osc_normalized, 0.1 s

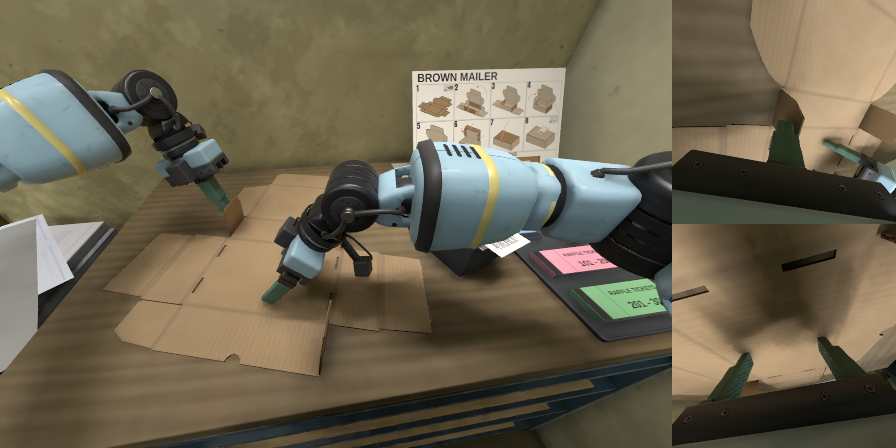R 507 91 18, 9 57 -82, -99 16 0, 90. L 645 221 66, -5 -34 -94, -15 -93 34, 0. Base. Head -1 40. Camera 234 -2 354, 77 -1 -64, -2 -100 0

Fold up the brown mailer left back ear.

[0.000, 0.000, 0.000, 0.000, 0.000, 0.000, -0.64, -0.014, -0.069, -0.054, 0.000, 0.000, 0.000, 1.00, 0.000, 0.000, 0.000, 0.000, 0.000]
